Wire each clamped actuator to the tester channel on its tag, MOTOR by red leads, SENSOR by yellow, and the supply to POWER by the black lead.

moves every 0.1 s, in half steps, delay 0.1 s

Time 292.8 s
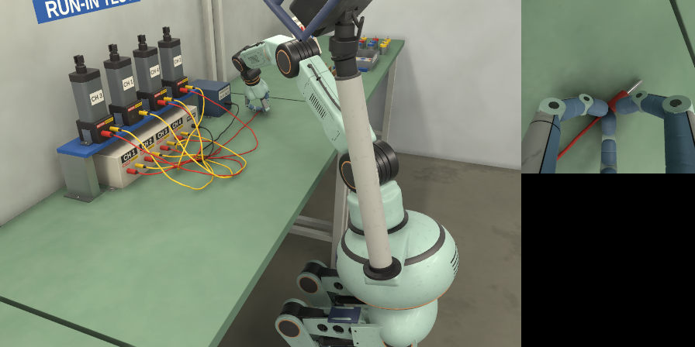C528 R497650668522590537598479493009t500491633i515509630m492506633e524574570

R500458500i500500501
R500458500m503497498
R500474500
R500490500
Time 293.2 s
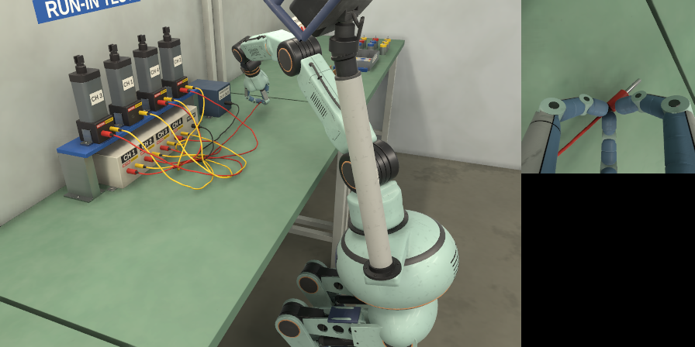C528 R497642668522590537598479493009t500491633i516509631m492506633e525573569

hold
hold
R499474498t500504497i498499499m505496496
R493448488500498500500
R475444453498484499500
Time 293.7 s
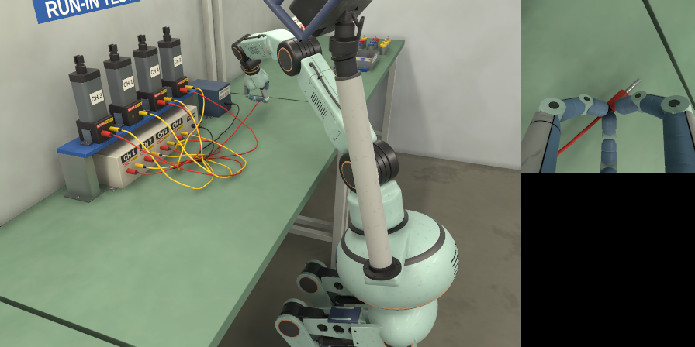C528 R496638667522590537598479493008t500491633i515509631m492506633e525571568

R456452418499470498500t500504498
R448454396499464498500
R449456391499464498500t500504497i499499499m506495495
R454458388499464498500t500505497i498499499m507494495
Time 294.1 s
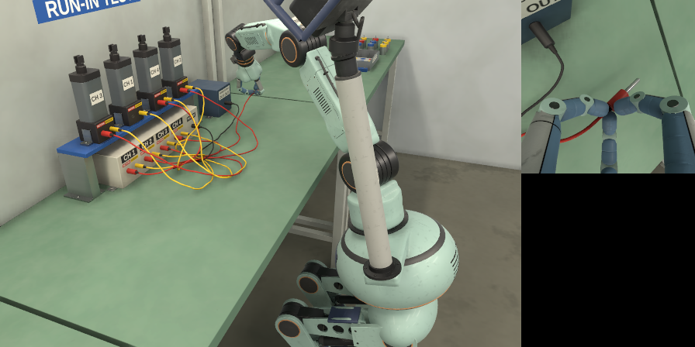C528 R487627650515590540596478515007t500492632i514508630m492506633e528558551

R458458389498464499500i497498499
R458456391500464500500t500506496i497498498m508493494
R453454392500464500500t500507495i497498498m509493493
R443450405498466499500t500508495i496498498m510492492
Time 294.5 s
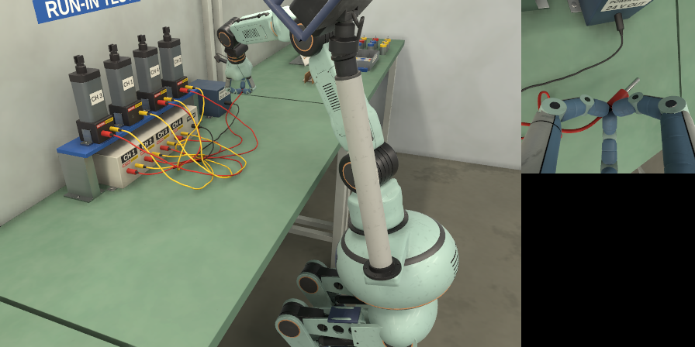C528 R477618625504590544588477540005t500492633i512507629m493506633e535549534

R434446413498468499500
R437458410500468500500t500508494i497498499m511491491
R454480403499466502500t500509494i497498499m512490490
R486512395499468502500
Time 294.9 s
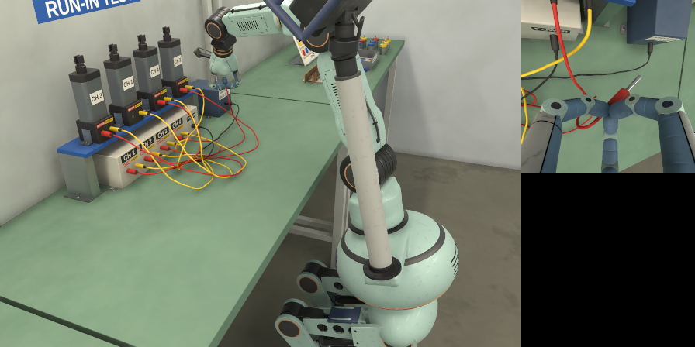C528 R463608605493590544575476561002t500493632i509505627m494507633e541546526

R508534392499470502500t500510493i496498498m513489489
R489518398499470502500t500511493i495498498m513488488
R455488407499468502500t500511492i494497497m514487487
R424462425500468500500t500512491i494497496m515487486
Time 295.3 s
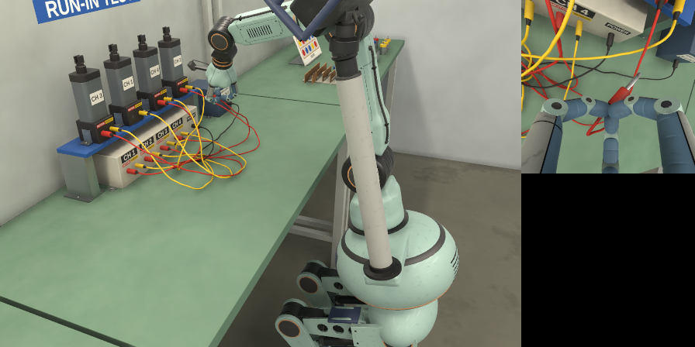C528 R460611582482589542559476577001t500494633i509504628m495508633e551543521

R413450436499470502500t500513490i493496495m516486485
R423468424499468502500
R440490402501462504500t500514489i491496494m517485483
R455508386503458505500
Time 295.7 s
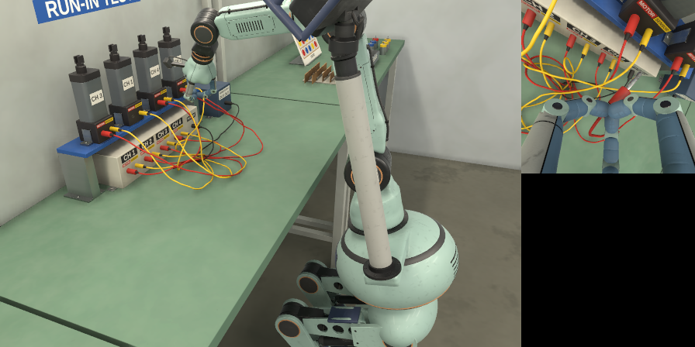C528 R443604565471589537539476589000t500494633i508504627m495508634e547544522

R460520390503460505500t500515489i490495494m518484482
R440532421501466504500
R421536464499478504500
R426534495499488502500
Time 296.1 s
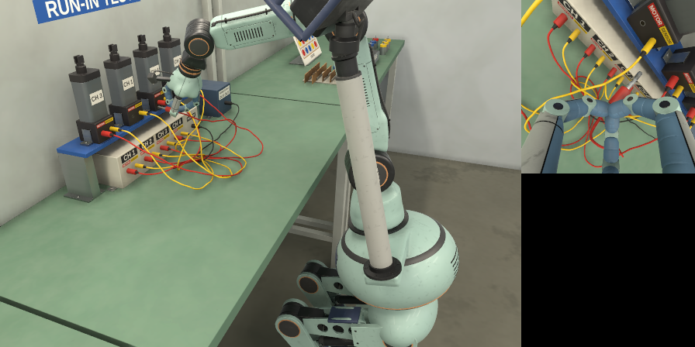C528 R431608545460587529514474596000t500494634i508504628m496508634e541545522

R447524511t500516487i489495492m519484480
R471512512t500514489i491496494m517484483
Rt500512491i494497496m514486486
R501498502499500502500
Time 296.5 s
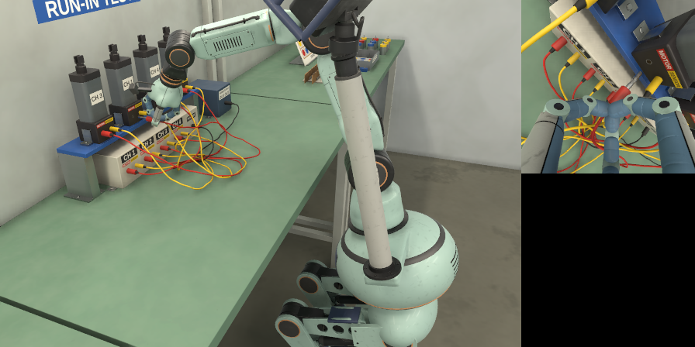C528 R421613546459587528511475596000t500495634i508504628m496508635e534548523

hold
R500500500
hold
R496500501499500498500
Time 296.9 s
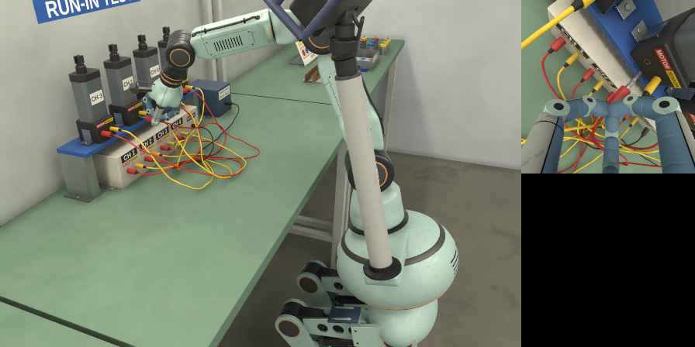C528 R422613546458587527511475596000t500494634i508504629m496508635e534547523

R484498504498502493500
R477500506496504493500
R479500506497504495500
R486500506
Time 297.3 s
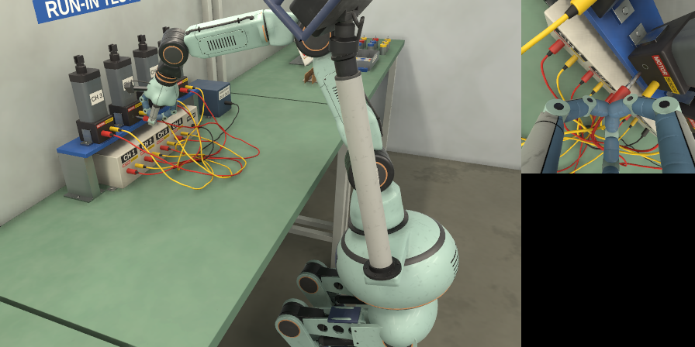C528 R418613547462589526512477596000t500494634i508504629m496508635e528550523

R488500505
R490500505
hold
hold
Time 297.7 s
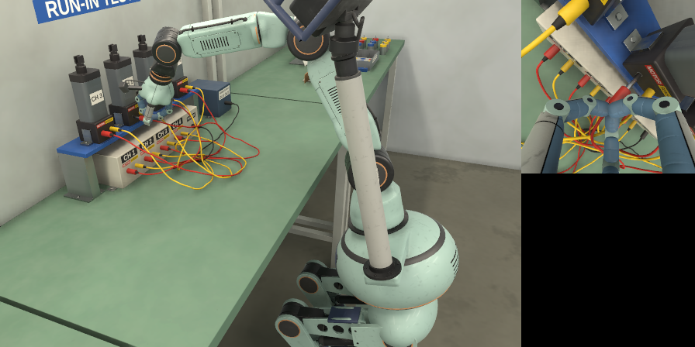C528 R416613548463589526513477596000t500494634i508504629m496508635e526551524

hold
R493500502501500502500
R486500506503500505500
R481500507505500510500
R481498507507500517500t500513490i493497495m515485485
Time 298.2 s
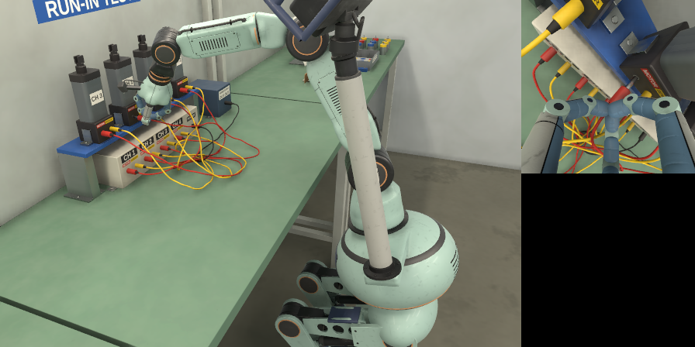C528 R414613549461588528513476596000t500494634i508504629m496508635e526551524

R481500507507500517500t500514489i491496494m517485483
R481500507506498514500t500516487i490495492m518484481
R476502510i489495492m519483480
R473500513
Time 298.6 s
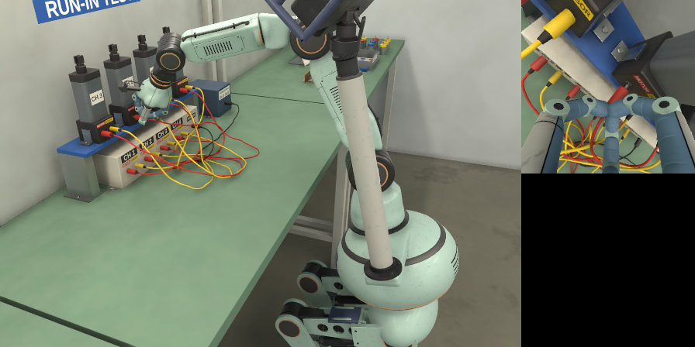C528 R411612550452582532515472595000t500494634i508504629m496509635e527551523

R481500509499500502500
hold
hold
R495502503t500514489i491496493m517486483
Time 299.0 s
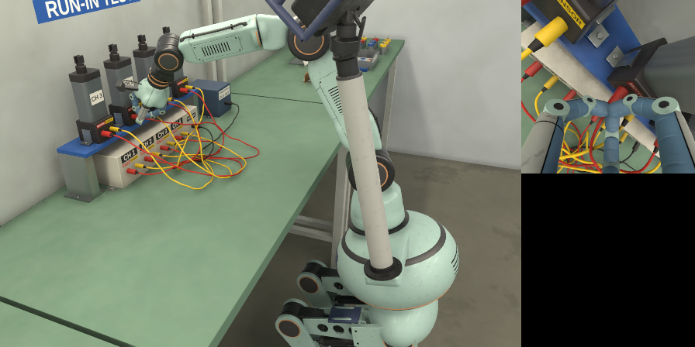C528 R410612550452582531516473595000t500494634i508504629m496509635e526551524

R500502500t500503494i498500498m506493490
R502502499t500490498i506505503m493500497
R504498499t500486499i509506504m488503498
R509484497t500485500i509506504m487504499
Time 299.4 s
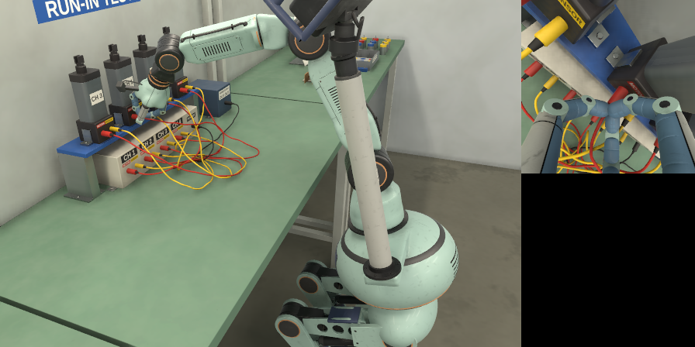C528 R410612551451581531516473595005t500490632i510505629m494509632e527550524

R517472493t500492501i507504503m487502501
R529464488t500498500i503502501m492500500
R541462481m498499500
R560456474m502499500
